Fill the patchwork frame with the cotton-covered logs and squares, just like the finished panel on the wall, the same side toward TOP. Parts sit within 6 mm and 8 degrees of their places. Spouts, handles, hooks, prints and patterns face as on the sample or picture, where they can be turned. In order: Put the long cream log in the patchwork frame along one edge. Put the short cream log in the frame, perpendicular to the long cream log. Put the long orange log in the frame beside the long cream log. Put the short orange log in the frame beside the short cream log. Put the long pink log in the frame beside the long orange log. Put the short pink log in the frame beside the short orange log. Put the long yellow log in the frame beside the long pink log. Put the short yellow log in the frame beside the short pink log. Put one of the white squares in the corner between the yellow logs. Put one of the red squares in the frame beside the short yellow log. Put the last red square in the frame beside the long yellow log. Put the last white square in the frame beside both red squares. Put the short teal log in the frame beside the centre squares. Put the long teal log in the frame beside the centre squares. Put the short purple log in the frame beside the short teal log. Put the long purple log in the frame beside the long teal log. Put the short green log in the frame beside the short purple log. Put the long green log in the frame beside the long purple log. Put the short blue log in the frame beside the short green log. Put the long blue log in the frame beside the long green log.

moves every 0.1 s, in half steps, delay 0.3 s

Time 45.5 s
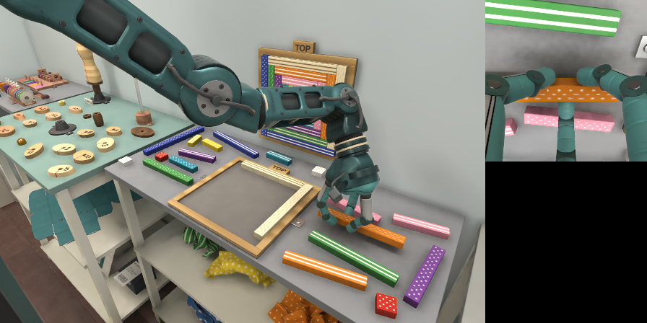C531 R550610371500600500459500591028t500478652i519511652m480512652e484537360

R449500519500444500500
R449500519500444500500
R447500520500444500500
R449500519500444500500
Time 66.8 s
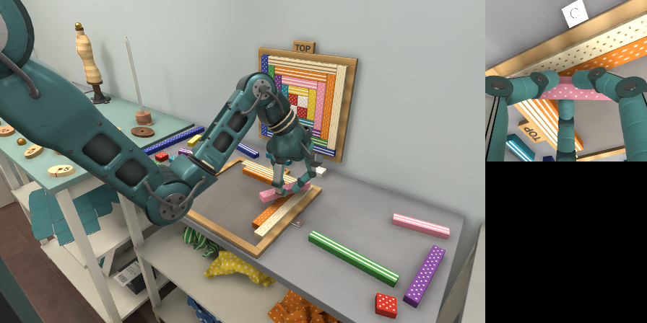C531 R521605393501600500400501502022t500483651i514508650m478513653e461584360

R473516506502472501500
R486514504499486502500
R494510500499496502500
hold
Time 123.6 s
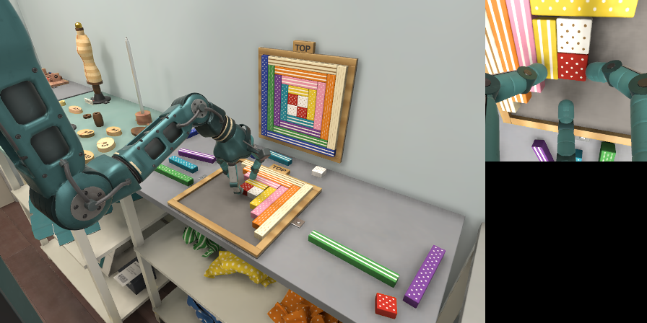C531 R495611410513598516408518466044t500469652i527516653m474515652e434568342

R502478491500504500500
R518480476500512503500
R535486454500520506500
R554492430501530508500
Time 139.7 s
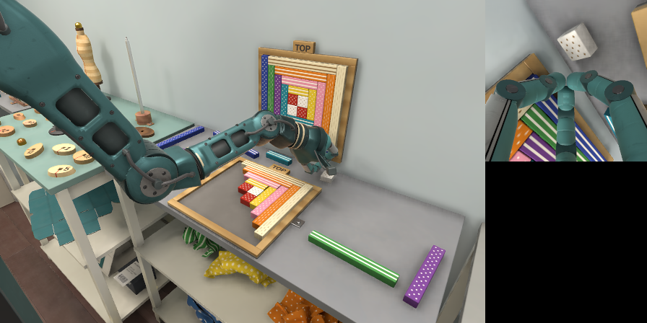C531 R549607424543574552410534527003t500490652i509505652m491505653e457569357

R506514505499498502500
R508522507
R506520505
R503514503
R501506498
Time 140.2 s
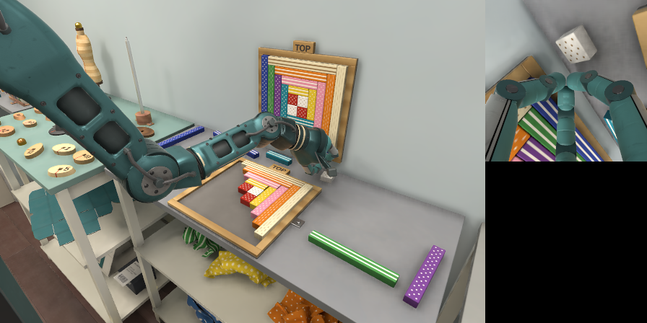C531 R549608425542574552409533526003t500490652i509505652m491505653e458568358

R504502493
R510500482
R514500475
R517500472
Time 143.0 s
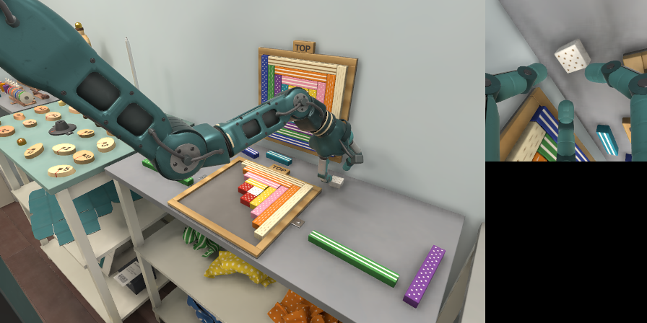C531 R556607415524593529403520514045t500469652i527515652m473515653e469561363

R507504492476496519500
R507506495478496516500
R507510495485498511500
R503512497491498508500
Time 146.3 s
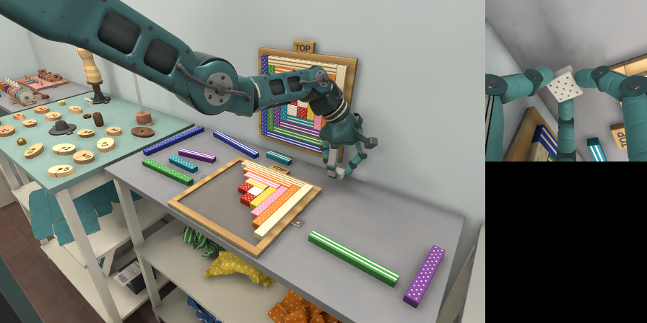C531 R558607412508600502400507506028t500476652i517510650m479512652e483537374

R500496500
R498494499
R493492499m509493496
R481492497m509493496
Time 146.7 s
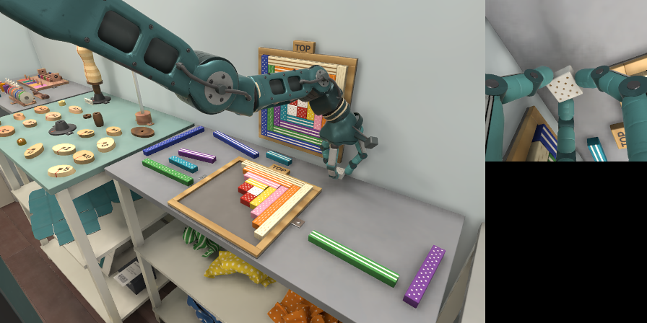C531 R558607412508600502400507506028t500476652i517510650m479512652e483537374

R454494494500502500500m509493496
R423496491500504500500m509493496
R396500485498504499500t500508497i496497498m509493496
R381500483498504499500t500509496i495496497m511492495
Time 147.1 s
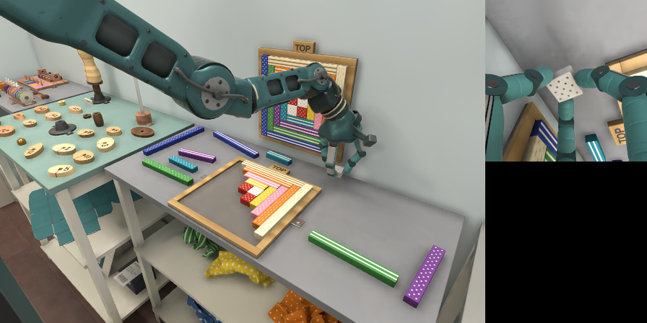C531 R556605412508600502400507506028t500476652i517510650m479512652e481540373

R376500484499506502500t500510496i494496496m512491494
R374502483499506502500t500511496i493495497m513490494
R376502484499506502500i494496497m513490494
R374502483499506502500i494496497m513490494
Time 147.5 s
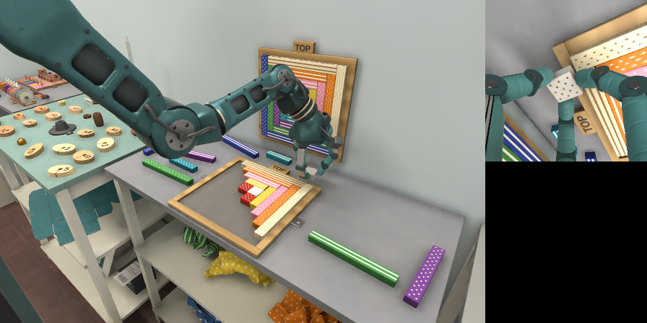C531 R536605409509600502401509509028t500476652i516509650m479512652e464555366

R379504484500506503500i494496497m512490494
R387508486500504503500i494496497m512490494
R413512490499504502500i494496497m512490494
R441516491i494496497m512490494
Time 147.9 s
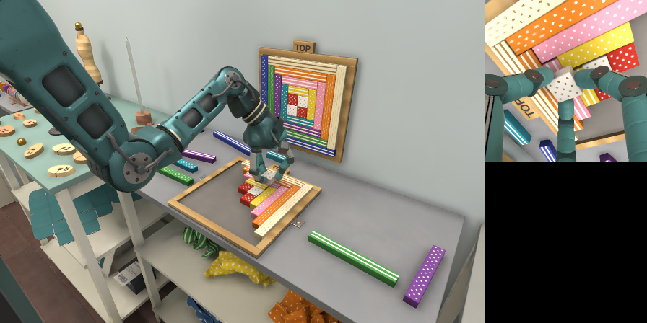C531 R509605405509600501401509513028t500476652i516509650m479512652e446564357

R471514496t500509497i496497498m510491495
R490510499t500507497i498498499m508492496
Ri498498499m508492496
Ri498498499m508492496
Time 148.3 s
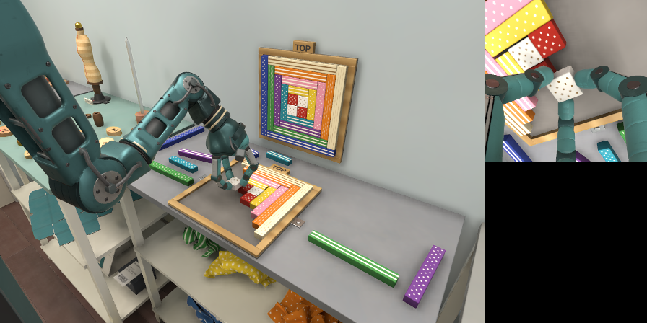C531 R490607403509600501402509516028t500476652i516509650m479512652e437568349

Rt500508497i498498499m508492496
Ri498498499m508492496
Ri498498499m508492496
R500500503i498498499m508492496
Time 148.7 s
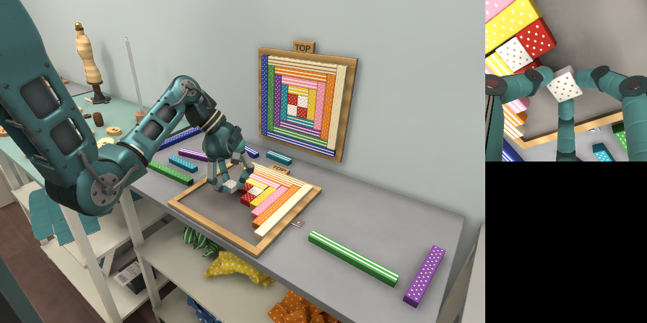C531 R489608402508600500402508516028t500476652i517510650m479512652e436568348

Ri498498499m508492496
R500506503i498498499m508492496
R502514501502502501500i498498499m508492496
R502520501i498498499m508492496
R500522500500500500500t500506498i498498499m506494497
R500516500t500502499i499499500m502498499
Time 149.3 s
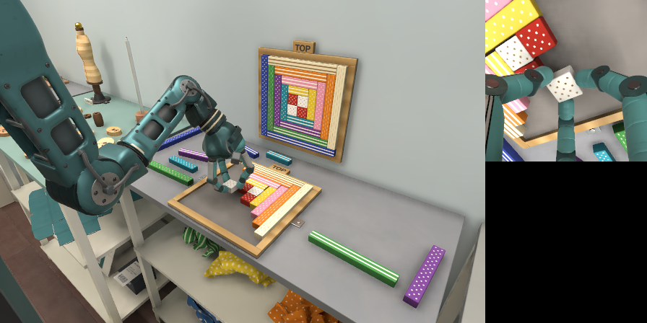C531 R489609403508600500402508516028t500476652i517510650m479512652e436568349

R500508500t500499500i501500500m499500500
Rt500498500i501501500
R500500500498500499500t500498500i502501500m499501500
R500494500491500495500t500497500i503502500m498501500
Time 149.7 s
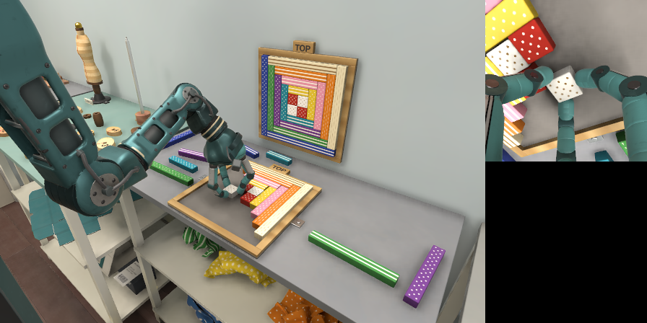C531 R489613403508600501402507517029t500476652i517510650m478512652e436568348

R497490500482500490500t500496500i503502500m497502500
R491488495481500488500t500496500
R485490487484500491500t500496500
R486494485491500495500t500499500i503502501
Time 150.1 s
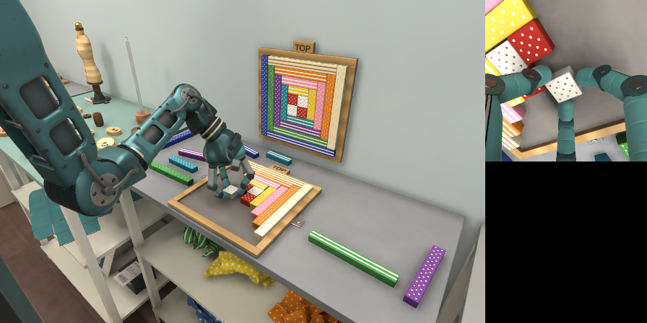C531 R489613403509600498402510516033t500474652i519511650m476514653e436568349

R496498489i504502502
R512502486i504503502
R523502483i503502501
R524500481
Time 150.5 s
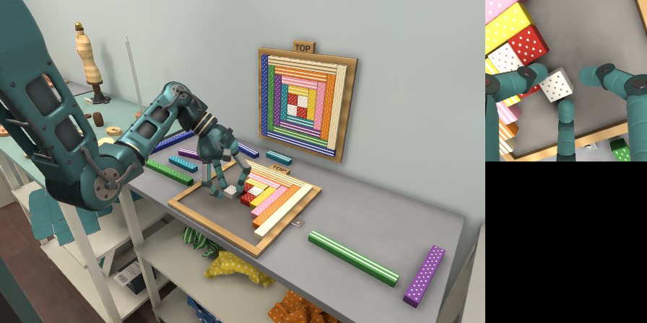C531 R487611401516598487403518515040t500469652i521512650m474515653e435568350

R522500482
R515500489
hold
hold
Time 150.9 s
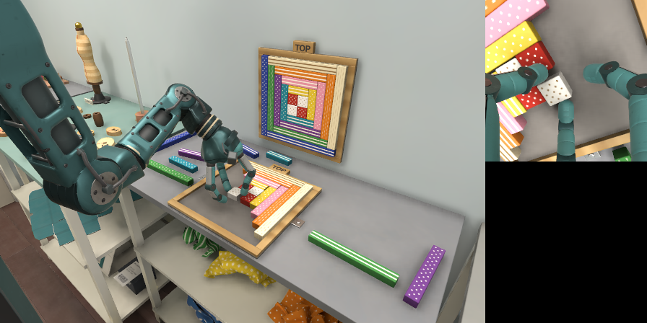C531 R490611397516598487403518515043t500470652i525515652m474515653e435568349

hold
R497500503
R492500506
R492498506
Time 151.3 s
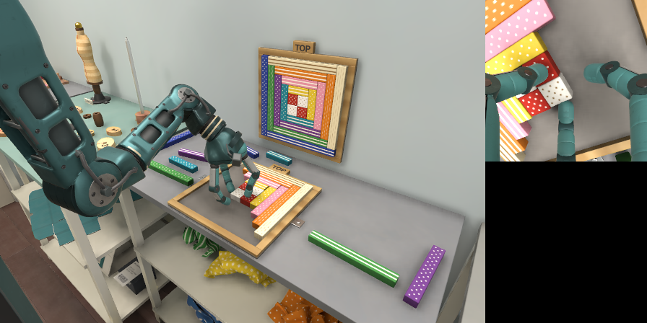C531 R492611396516598487403518515044t500470652i526515652m473516653e436568348

R492494506t500501501i498499501m503498500
R498484506t500504501i496498501m505497500
R502478507501500498500i496498500
R510480519507500498500t500505500i495497500m505497500
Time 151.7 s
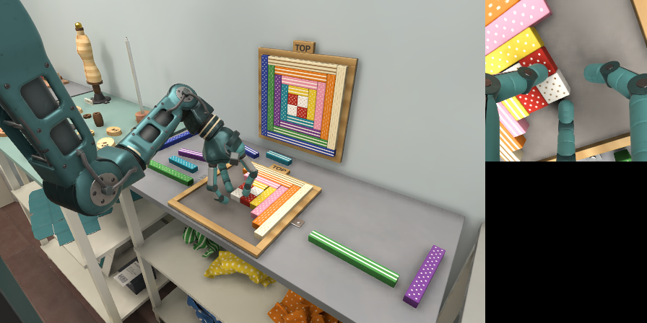C531 R491610397516598487403518515043t500470652i526515652m474515653e435568348

R515488537512500495500t500506500i495497500m505497500
R525494557521498492500t500506500i495497500m505497500
R530498572526496488500t500506500i495497500m505497500
R535500579529498485500t500506500i495497500m505497500
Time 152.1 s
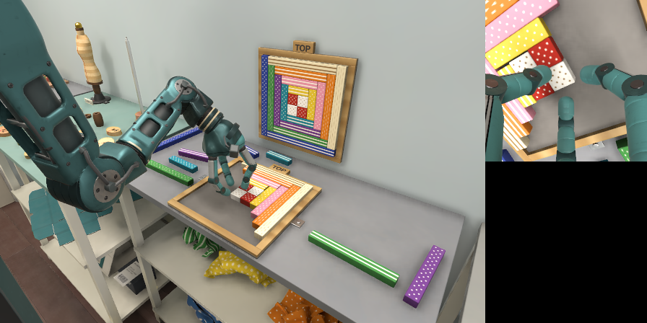C531 R492606400517598491403519516032t500475653i521512653m479512653e436568350

R535502581530498484500t500506500i495497500m505497500
R535502581532496485500t500506500i495497500m505497500
R535500581530496487500t500506500i494497500m505497500
R535500581530496487500t500502499i497498499m503498499
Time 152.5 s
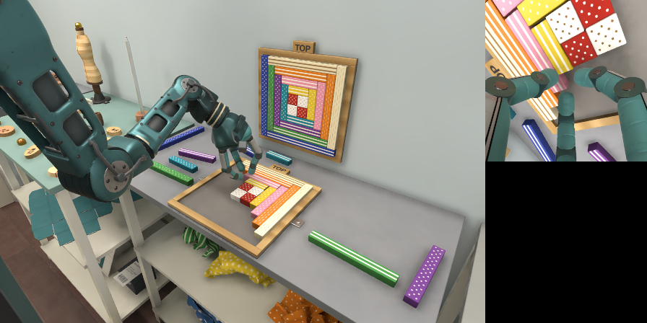C531 R498606416526596509405524518018t500483653i515509653m485509653e438566355

R535502581530496487500t500505497i493496496m507496496
R536502580532496485500t500502499i497498499m502499499
R535500579529498485500t500505499i494497498m505497498
R528502568525498487500t500506498i492495496m507496496
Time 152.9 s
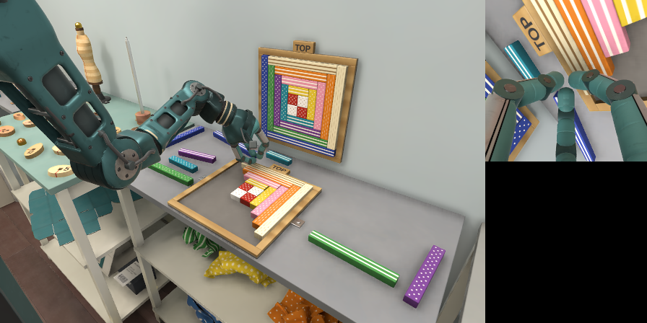C531 R506606435535589531407529521006t500488652i510506653m490506652e441564360

R523502552519498490500t500507496i491495494m509495494
R513500530512498495500t500498501i502501501m499501501
R507498514505500497500m498501502
hold
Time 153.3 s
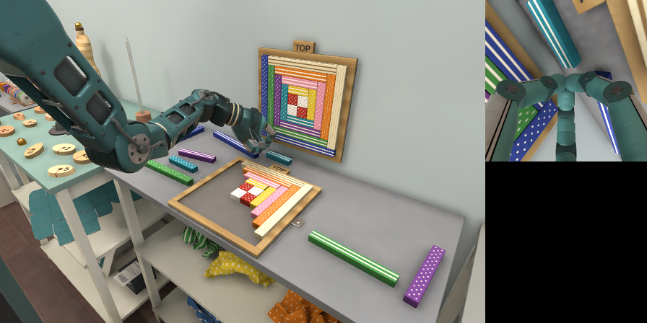C531 R513607451541577548409533525000t500492651i506504651m493504651e444561368

R500500500501500498500
hold
hold
R500502500
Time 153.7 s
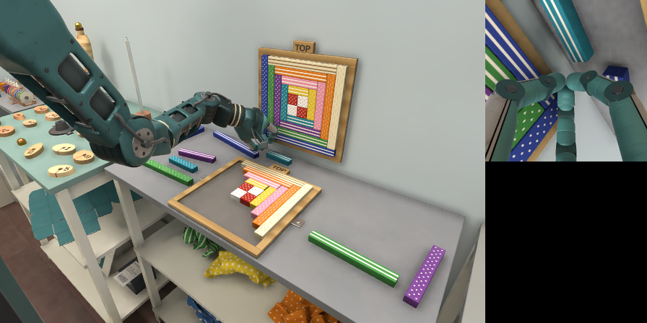C531 R514606454543575551410534527003t500490652i508505652m491505652e446560370

R502506501
R502516504502498501500
R503522505
R505520504
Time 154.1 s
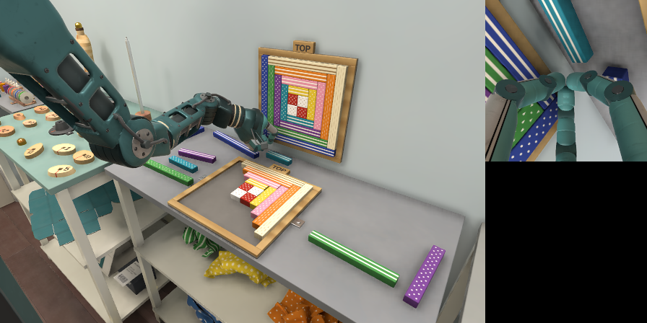C531 R514607454543574551410534527003t500490652i508505652m491505653e445560370

R504514501
R504508498
R507502495
R513498485
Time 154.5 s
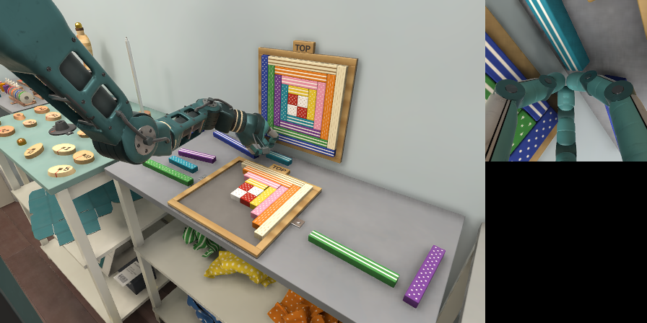C531 R515611455542574552409533526003t500490652i508505652m491505653e446559371

R518498476
R524500470
R525502469
R525500469
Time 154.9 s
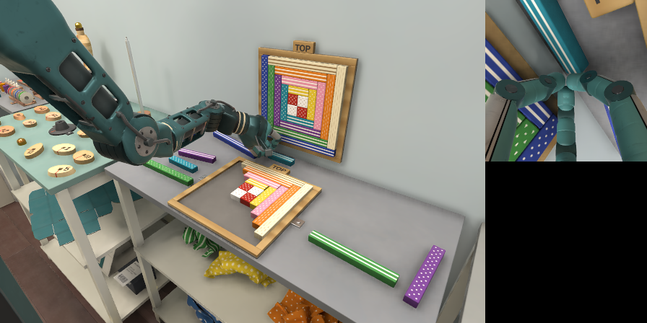C531 R517611453542574552409533526003t500490652i508505652m491505653e447559371

R526500470
R525500471
R521500476
R513500482
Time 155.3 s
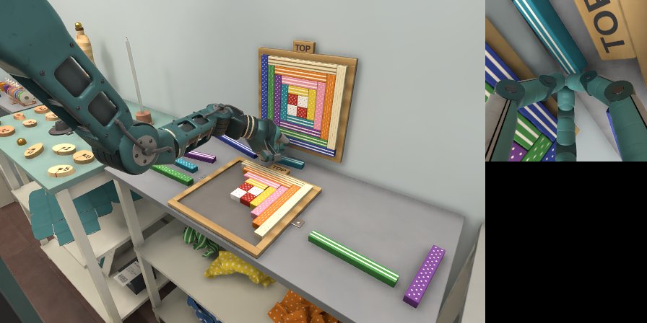C531 R522611447542574552409533526003t500490652i508505652m491505653e448561367

R505500491
R500500500
R495498506
R492486503
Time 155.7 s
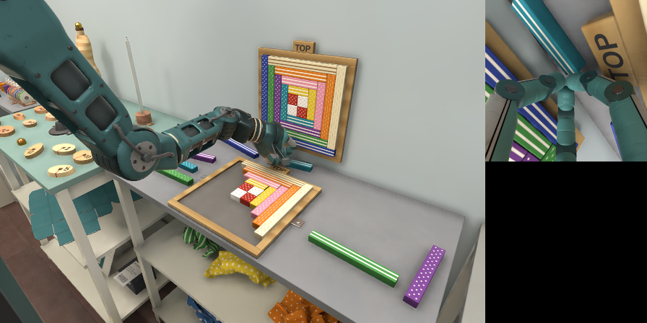C531 R526611442542574552409533526003t500490652i508505652m491505653e449562364

R494476498
R497478495
R498484496
R497492497
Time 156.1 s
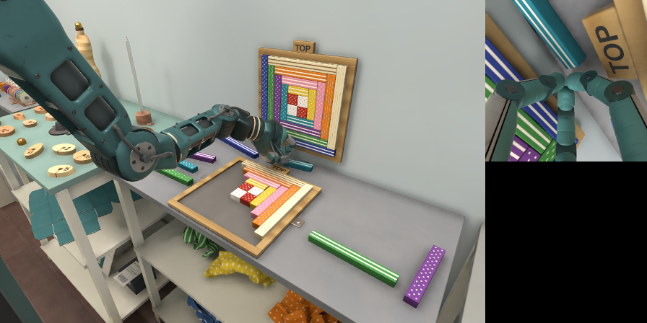C531 R525609443542574552409533526003t500490652i508505652m491505653e448562363

hold
R500500500
hold
hold
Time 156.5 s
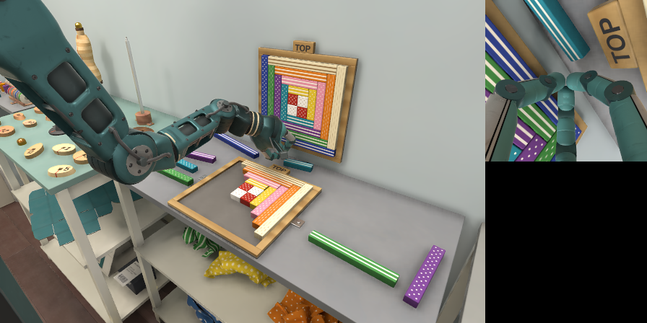C531 R525606442542574552409533526003t500490652i508505652m491505653e447563362

R502502501
R505504504
R508510509
R512518513
R511522512
R506522508
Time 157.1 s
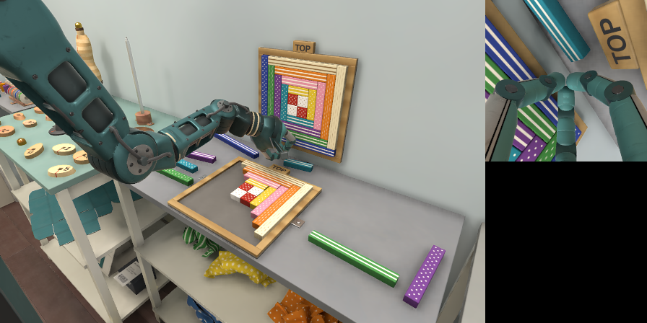C531 R525607442542574552409533526003t500490652i508505652m491505653e448563363

R505512504
R504504498
R509500489
R515500483
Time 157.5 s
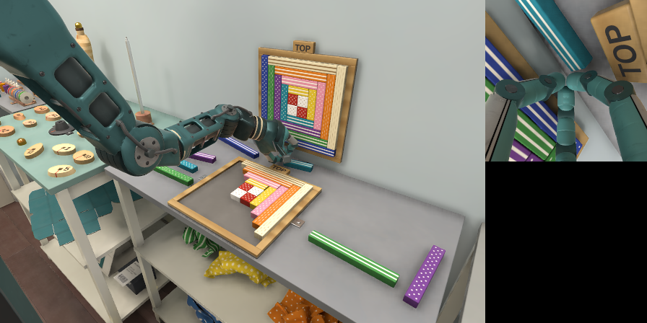C531 R527611444542574552409533526003t500490652i508505652m491505653e450561366

R521500476
R524500470
R526502467
R526500470
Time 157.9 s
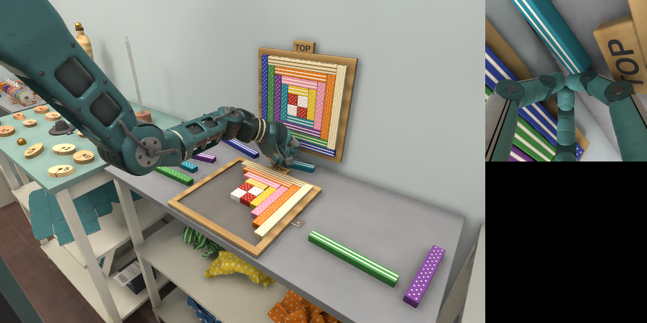C531 R529612443542574552409533526003t500490652i508505652m491505653e451561365

R524500473
R521500476
R513500482
R507500492
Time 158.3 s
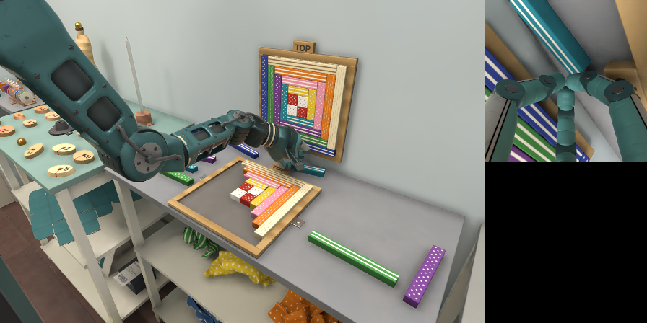C531 R535612436542574552409533526003t500490652i508505652m491505653e452562362

R499500502
R495496506
R493486502
R493478496
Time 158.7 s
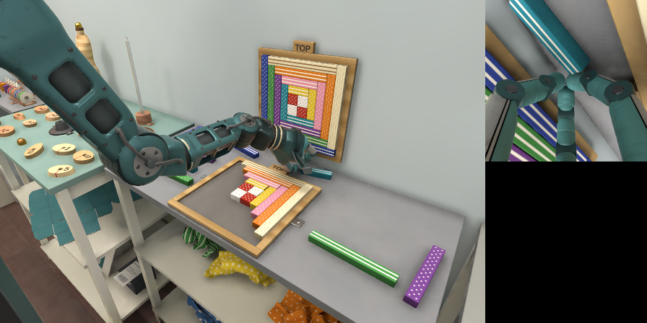C531 R538612433542574552409533526003t500490652i508505652m491505653e453562360

R494478495
R497484497
R498492499
hold
